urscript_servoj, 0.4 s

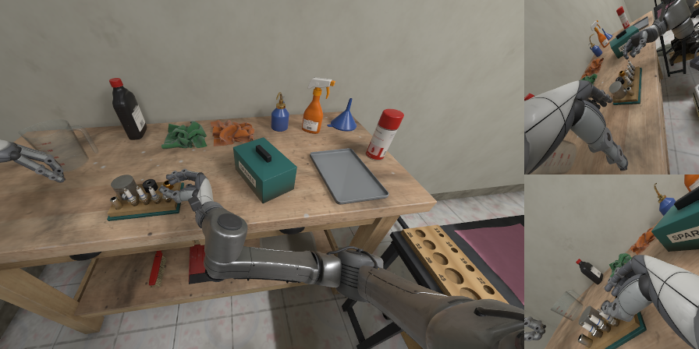R joints 36 13 -65 111 -33 -60 151, 557 177 257, 38 92 -13, 92 -38 0, 20, tips 16 33 134, 26 69 135, 7 69 135, -11 43 71. L joints 24 93 -10 107 117 -69 -33, 539 474 303, 1 0 -100, -58 82 -1, 104, tips 9 10 133, 25 -112 135, 6 -113 135, -11 -113 131. Torso joints 663. Base. Head -8 42. Camera 137 -9 647, 73 -10 -67, -14 -99 0
servoj([0.6253, 0.2214, -1.1394, 1.9441, -0.5691, -1.0474, 2.6310]) # right
rq_move(206) # right
set_thumb([0.016, 0.033, 0.134]) # right
set_index([0.026, 0.069, 0.135]) # right
set_middle([0.007, 0.069, 0.135]) # right
set_ring([-0.011, 0.043, 0.071]) # right
servoj([0.4108, 1.6170, -0.1732, 1.8598, 2.0393, -1.2023, -0.5815]) # left
rq_move(0) # left
set_thumb([0.009, 0.010, 0.133]) # left
set_index([0.025, -0.112, 0.135]) # left
set_middle([0.006, -0.113, 0.135]) # left
set_ring([-0.011, -0.113, 0.131]) # left
set_torso([0.663])
set_base([0.000, 0.000, 0.0000])
set_head([-0.1383, 0.7335])

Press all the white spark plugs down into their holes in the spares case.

servoj([0.8477, 0.2945, -1.1350, 2.0821, -0.1444, -1.2572, 2.3824]) # right
rq_move(196) # right
set_thumb([0.015, 0.030, 0.134]) # right
set_index([0.026, 0.071, 0.135]) # right
set_middle([0.007, 0.072, 0.135]) # right
servoj([0.4107, 1.6185, -0.1719, 1.8595, 2.0408, -1.2030, -0.5817]) # left
set_torso([0.662])
set_base([0.000, 0.000, 0.0004])
